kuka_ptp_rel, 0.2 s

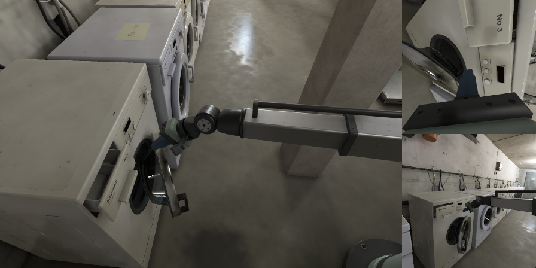R joints -80 83 240 212 16 -32 70, 218 1103 752, 0 79 -61, 0 61 79, 0. Camera -221 892 1318, 66 9 -75, 11 -99 -2

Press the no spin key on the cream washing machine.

PTP_REL {A1 0.06, A2 -0.40, A3 6.7, A4 6.8, A5 1.21, A6 1.58, A7 -1.19}
GRIP(1.1)
